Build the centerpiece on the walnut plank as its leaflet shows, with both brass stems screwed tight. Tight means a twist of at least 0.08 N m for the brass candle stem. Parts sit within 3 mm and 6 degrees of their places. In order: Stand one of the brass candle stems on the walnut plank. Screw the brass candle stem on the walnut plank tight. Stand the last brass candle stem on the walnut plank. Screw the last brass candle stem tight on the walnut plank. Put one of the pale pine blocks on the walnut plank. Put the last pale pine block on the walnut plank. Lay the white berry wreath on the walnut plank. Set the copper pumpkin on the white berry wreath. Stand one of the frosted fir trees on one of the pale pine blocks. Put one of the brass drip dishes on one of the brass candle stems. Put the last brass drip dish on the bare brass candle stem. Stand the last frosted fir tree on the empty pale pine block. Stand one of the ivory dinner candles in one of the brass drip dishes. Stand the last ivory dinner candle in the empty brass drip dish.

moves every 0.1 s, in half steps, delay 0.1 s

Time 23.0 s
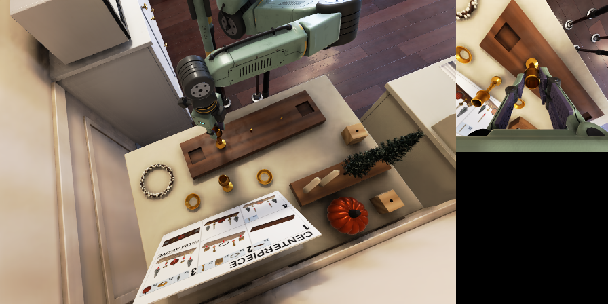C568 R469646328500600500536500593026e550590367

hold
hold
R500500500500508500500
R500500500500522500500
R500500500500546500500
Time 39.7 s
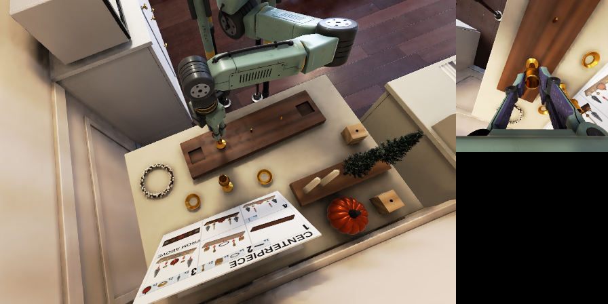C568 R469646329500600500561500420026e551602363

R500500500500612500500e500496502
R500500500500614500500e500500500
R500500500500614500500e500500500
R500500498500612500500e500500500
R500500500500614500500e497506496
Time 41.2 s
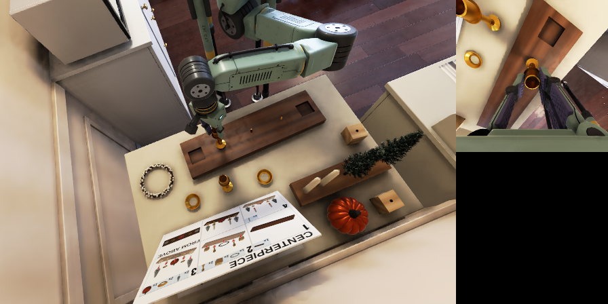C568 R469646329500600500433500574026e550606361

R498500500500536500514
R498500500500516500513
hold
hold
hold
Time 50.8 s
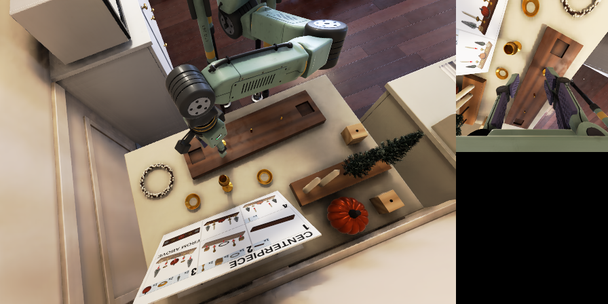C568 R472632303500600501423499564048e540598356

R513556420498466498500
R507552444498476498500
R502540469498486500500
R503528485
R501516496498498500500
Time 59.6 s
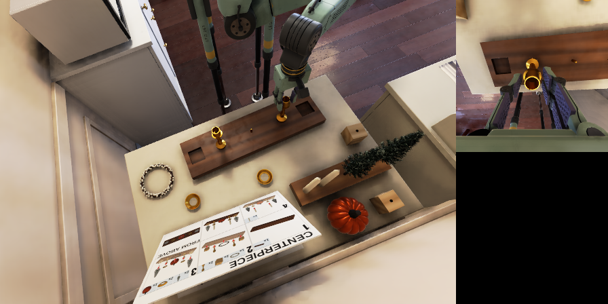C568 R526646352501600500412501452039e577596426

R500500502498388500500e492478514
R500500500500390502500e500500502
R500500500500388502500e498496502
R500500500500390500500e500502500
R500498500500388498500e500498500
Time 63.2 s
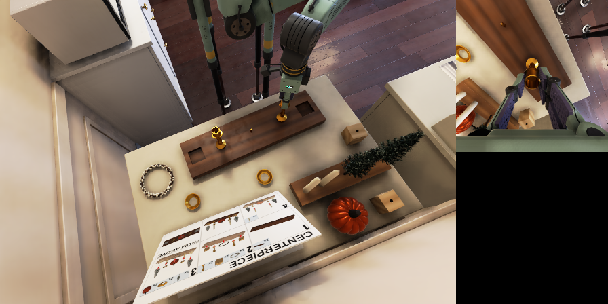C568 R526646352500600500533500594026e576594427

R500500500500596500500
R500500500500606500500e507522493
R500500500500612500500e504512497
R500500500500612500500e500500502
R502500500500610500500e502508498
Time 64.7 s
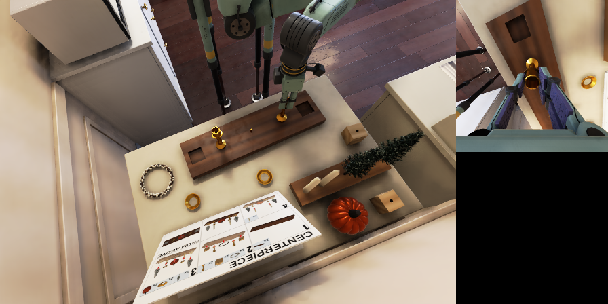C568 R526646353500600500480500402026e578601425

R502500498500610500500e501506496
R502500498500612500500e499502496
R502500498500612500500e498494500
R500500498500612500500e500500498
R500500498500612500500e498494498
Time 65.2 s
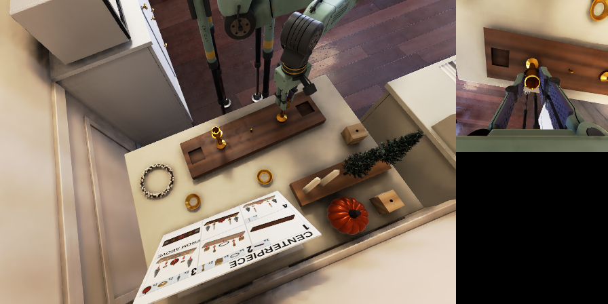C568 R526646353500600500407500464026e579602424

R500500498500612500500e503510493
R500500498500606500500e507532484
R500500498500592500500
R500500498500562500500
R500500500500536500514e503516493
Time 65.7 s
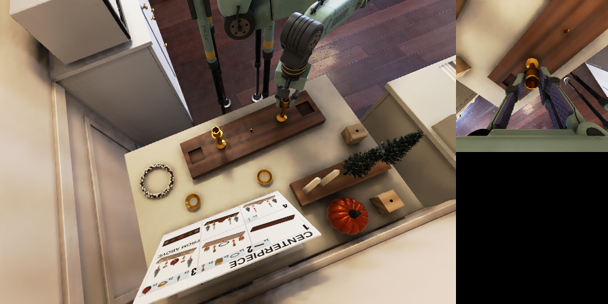C568 R527646353500600501412500547026e580609421

R500500500498516500513
hold
hold
hold
hold
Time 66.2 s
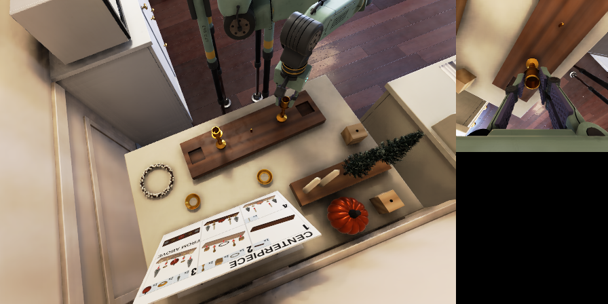C568 R527646353500600500415500553030e580609421

hold
hold
R500500500500492500500
R500500500500478500500
R500500500500452500500e496476509
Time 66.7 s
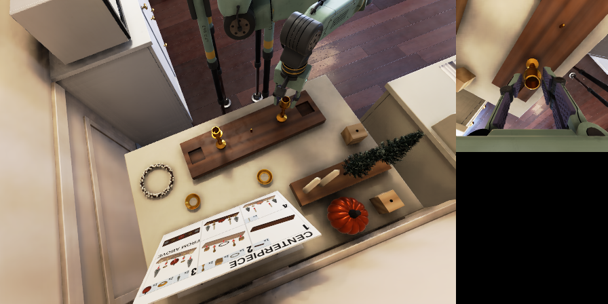C568 R527646353500600500412500547039e580609421

R500500500500422500500e491456516
R500500500500404500500
R500500500500392500500e486446521
R500500500500388500500
R500498500498388500500e482446522
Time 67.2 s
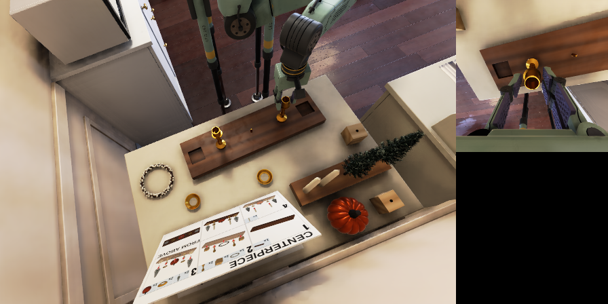C568 R527646353501600501407501464039e577596426

R500498500498388500500e490474514
R500500500500390500500e499494504
R500500498500392502500e500500500
R500500500500388500500e502502500
R500500500500388500500e498496500
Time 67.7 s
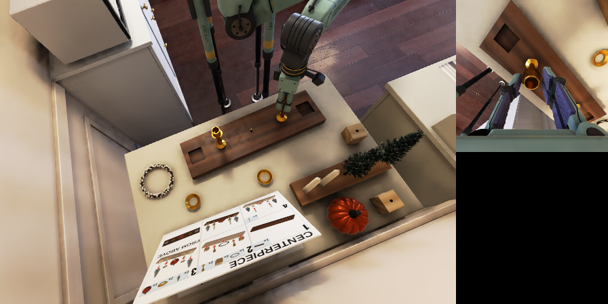C568 R527646353500600500481500402039e576592428

R500500500500388500500e500500500
R500500500500388500500e500500502
R500500500498390500500e500502502
R500500500500388500500e502504500
R500500500500388500500e498496500
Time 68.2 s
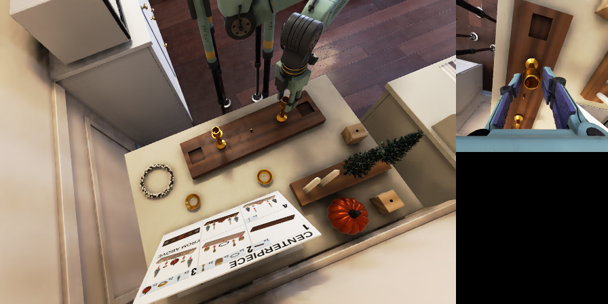C568 R527646353500600500574500432039e576592428

R500500500500390500500e500500498
R500500500500390500500e500500500
R500500500500388500500e500500500
R500500500500390500500e502504500
R500500500500390500500e500498502
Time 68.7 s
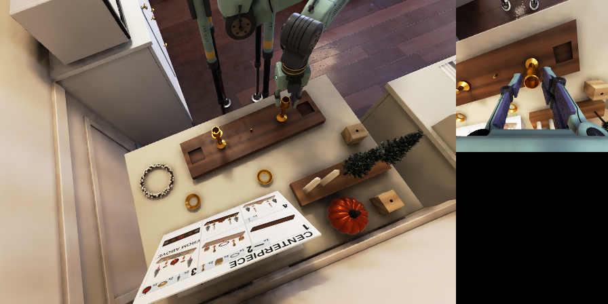C568 R527646353500600500596500527039e576592428

R500502500500390500500e500500500
R500500500500390500500e500502500
R500500500500394500500e500500500
R500500500500412500500e500498502
R500500500500434500500e504508497
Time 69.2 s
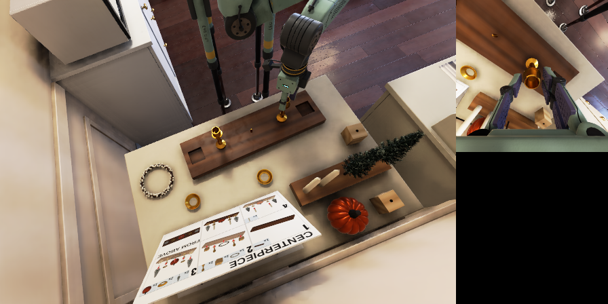C568 R527646353500600500535500594039e575592428

R500500500500464500500e505514495
R500500500500484500500
hold
hold
hold
R500500500500500500477
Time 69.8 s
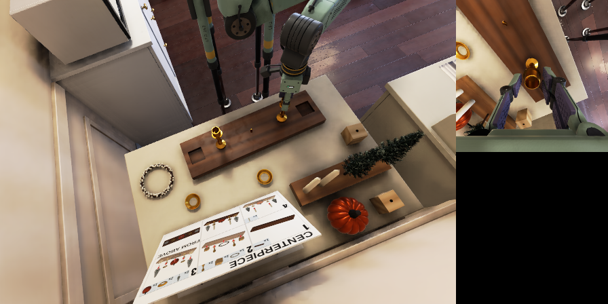C568 R526646353500600500518500598039e576593427

hold
hold
hold
hold
hold
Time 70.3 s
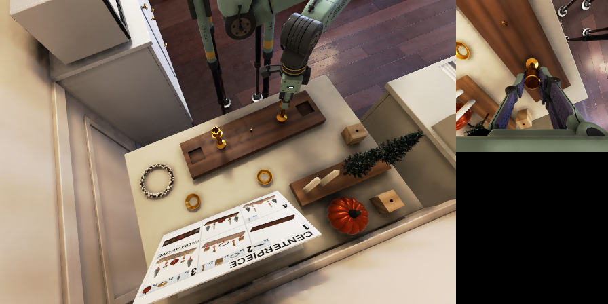C568 R526646353500600500518500598026e576593427

hold
hold
R500500500500510500500
R500500500500524500500
R500500500500548500500
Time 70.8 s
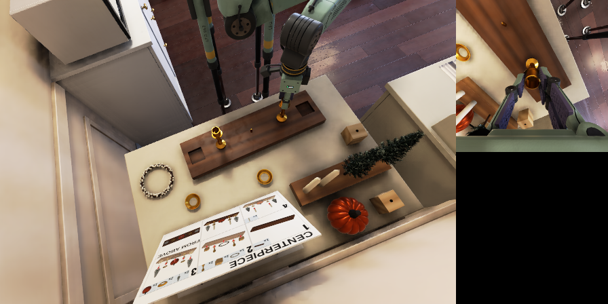C568 R526646353500600500526500597026e576595427

R500500500500576500500
R500500500500598500500e513544483
R500500500500606500500e505516495
R500500500500608500500e502504502
R502500500500612500500e500500502
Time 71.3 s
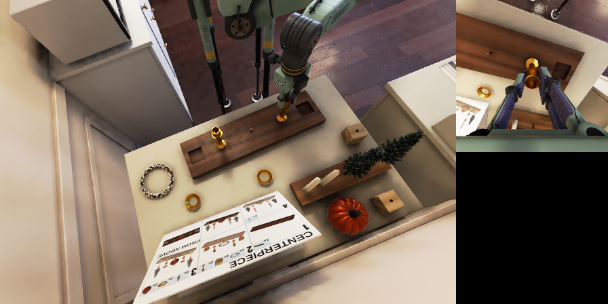C568 R526646353500600500590500544026e579601424

R502500500500610500500e499494504
R502500500500610500500e500502500
R502500500500612500500e500502500
R502500500500610500500e499504496
R502500500500610500500e498496502
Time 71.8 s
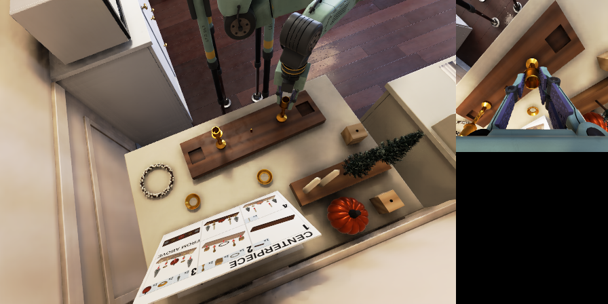C568 R526646353500600500584500446026e579602424

R502500500500610500500e498494502
R502500500500612500500e500500500
R502500500500610500500e502506500
R502500498500612500500e502506498
R502500498500610500500e498494500
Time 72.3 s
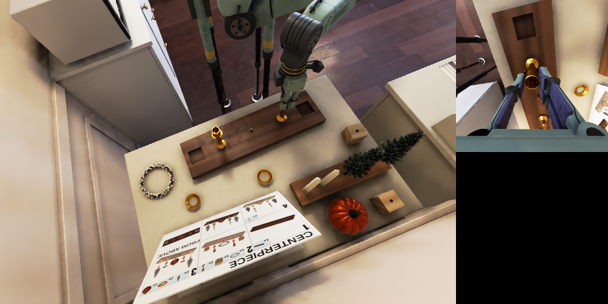C568 R526646353500600500500500400026e579602424

R502500498500612500500e497496496
R500500498500612500500e498492500
R500500498500612500500e501506496
R500500498500610500500e500500498
R500500498500610500500e500498500
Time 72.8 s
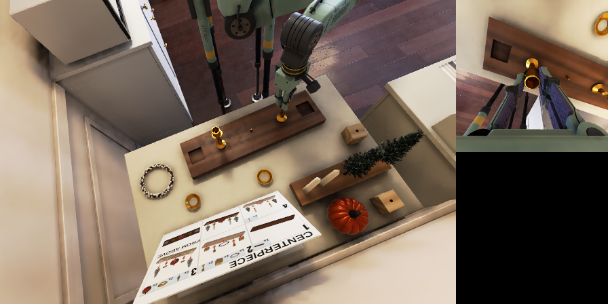C568 R526646353500600500415500447026e579602424

R500500498500610500500e500498500
R500500498500610500500e504518491
R500500500500608500500
R500500500500590500500e506538480
R500500500500564500500
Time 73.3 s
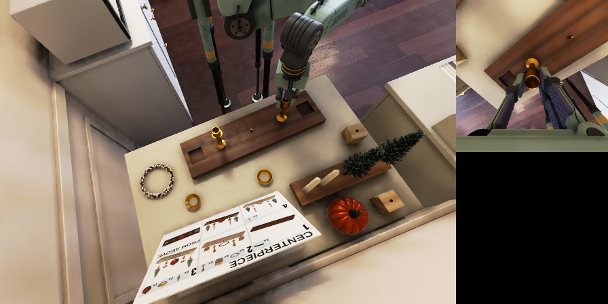C568 R527646353500600500408500538026e580608422

R500500500500536500514
R500500500500514500513
hold
hold
R500500500500500500500
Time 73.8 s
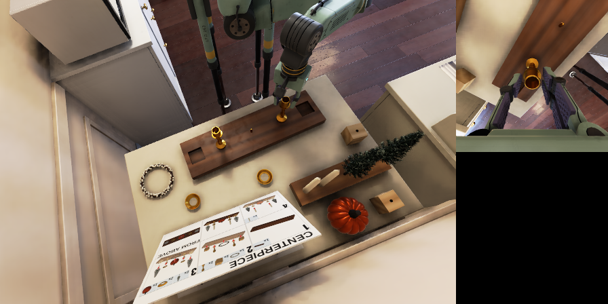C568 R527646353500600500415500553039e580610421

hold
R500500500500492500500
R500500500500478500500
R500500500500452500500e496474513
R500500500500422500500
R500500500500404500500e490450522
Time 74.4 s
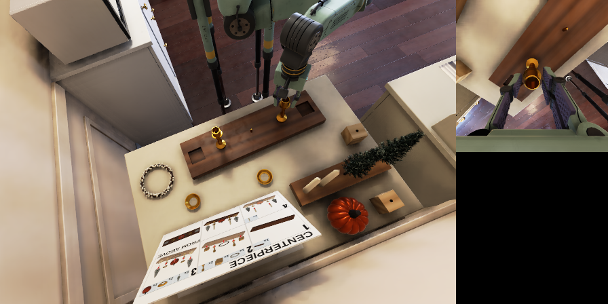C568 R527646353500600500405500530039e579606423

R500500500498394500500
R500500500498390500500e484446523
R500500500500388500500e482442522
R500498500500390500500e485456515
R500500500500390500500e495486507
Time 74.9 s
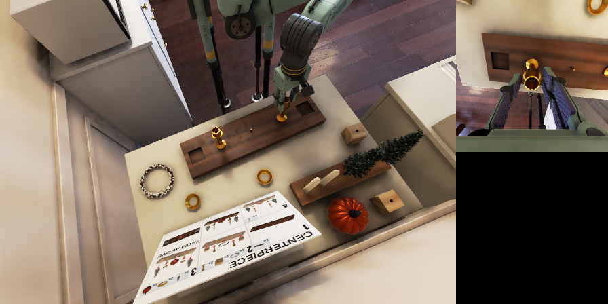C568 R526646353500600500422500438039e576592428

R500500500500388500500e504508499
R500500500500390500500e504508499
R500500500498388500500e501502504
R500500500500388500500e500502500
R500500500500390500500e498496500
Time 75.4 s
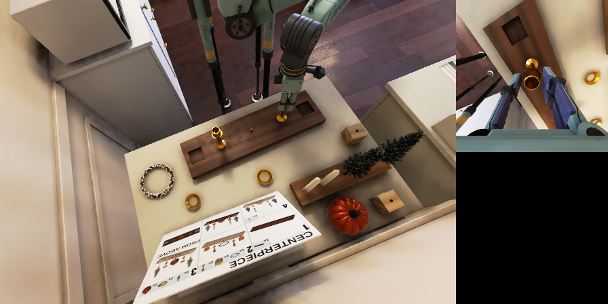C568 R526646353500600500512500401039e576593428

R500500500500390500500e500500498
R500500500500388500500e500500500
R500500500500388500500e500498500
R500500500500388500500e502504498
R500500500500388500500e500498500
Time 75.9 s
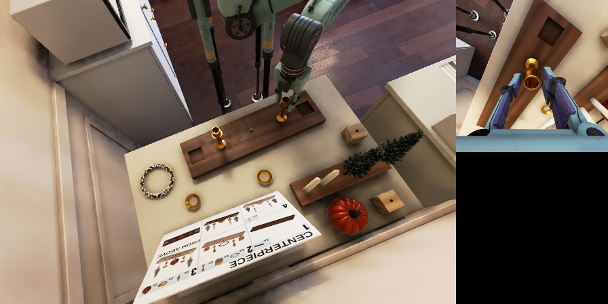C568 R527646353500600500591500458039e576593428

R500500500500390500500e500500500
R500498500500390500500e500500500
R500500500500390500500e500500500
R500500500500390500500e502504500
R500500500500390500500e498496502
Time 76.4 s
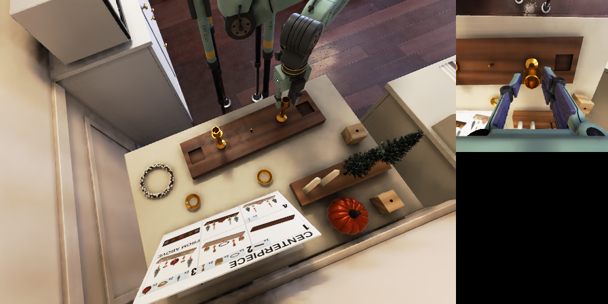C568 R527646353500600500584500555039e576592428

R500500500500394500500e502504500
R500500500500408500500
R500500498498438500500
R500500500500464500500
R500500502500486500500
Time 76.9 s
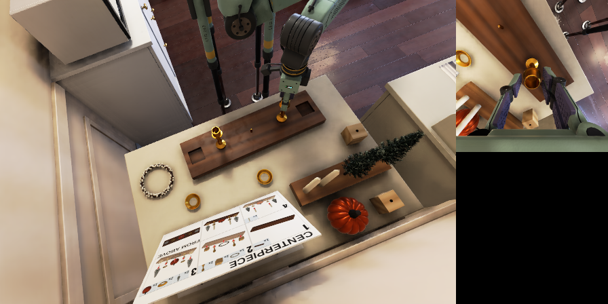C568 R527646352500600500522500598039e575590429

R500500500
R500500500500500500500
hold
R500500500500500500477
hold
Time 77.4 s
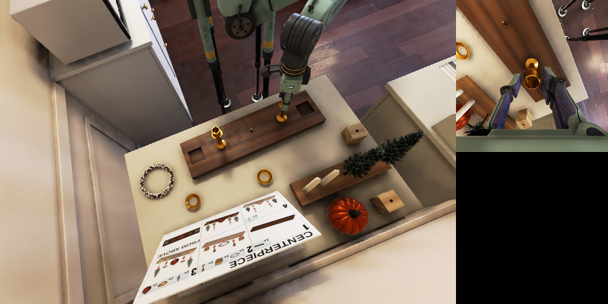C568 R527646353500600500518500598038e575590429

hold
hold
hold
hold
hold
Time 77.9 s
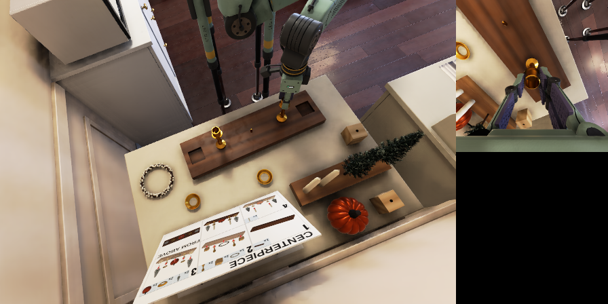C568 R526646353500600500518500598026e575590429

hold
R500500500500508500500
R500500500500522500500
R500500500500548500500
R500500500500578500500
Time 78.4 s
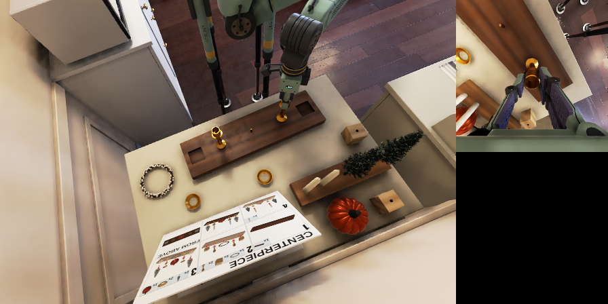C568 R526646353500600500536500593026e576593428

R500500500500596500500e517552481
R500500500500608500500e513546481
R500500500500612500500e505518493
R500500500500612500500e503512493
R500500500500610500500e499502496
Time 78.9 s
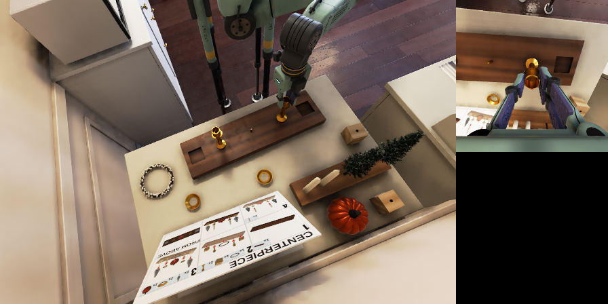C568 R526646353500600500597500525026e579602424

R500500500500612500500e500500502
R500500500500612500500e500500502
R500500500500610500500e498494502
R500500500500610500500e500502498
R502500500500612500500e500502500
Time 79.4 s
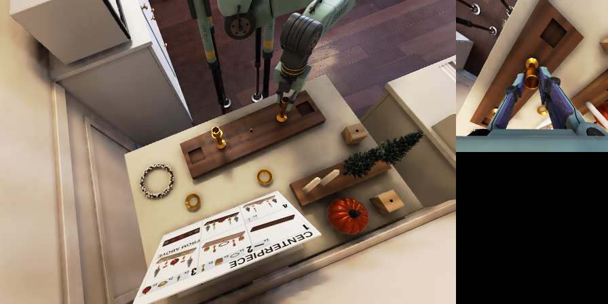C568 R526646353500600500573500431026e579602425

R502500500500612500500e502506500
R502500500500612500500e498494502
R502500500500610498500e501506496
R502500500500608498500e500500498
R502500500500612500500e498496500
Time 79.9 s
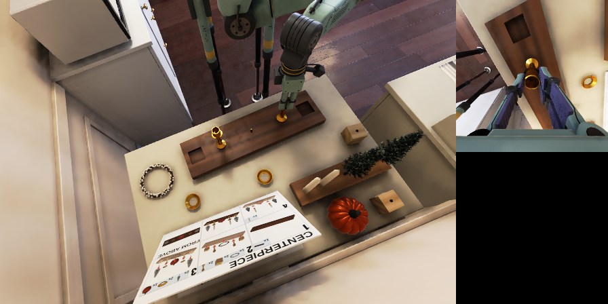C568 R526646353500600500479500402026e579602424

R502500500500610500500e498496500
R502500500500610500500e498494502
R502500500500612498500e502506498
R502500500500612498500e500500498
R502500500500610500500e502508498
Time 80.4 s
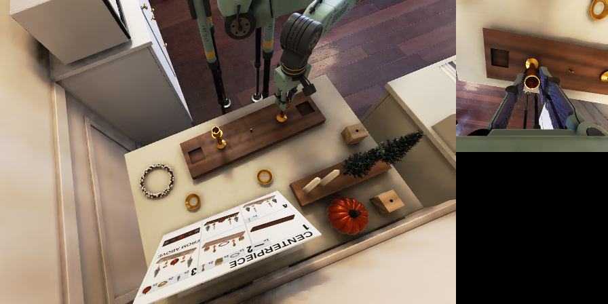C568 R526646353500600500406500466026e579602424

R500500500500608500500e506526491
R500500498500606500500
R500500498500588500500e506538480
R500500500500562500500
R500500500500536500515
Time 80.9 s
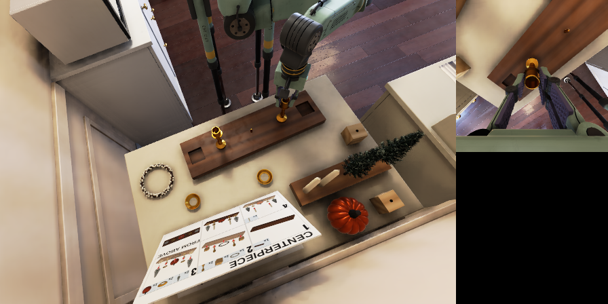C568 R526646353500600500412500547026e580610421

R500500500500516500513
hold
hold
hold
hold
R500500500500492500500
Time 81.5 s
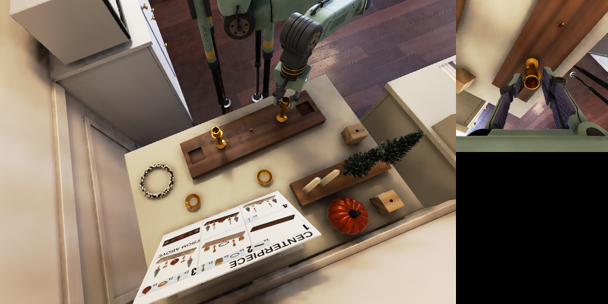C568 R526646353500600500415500553039e580611420

R500500500500478500500
R500500500500452500500e496474511
R500500500500422500500
R500500500500402500500e492452522
R500500500500392500500
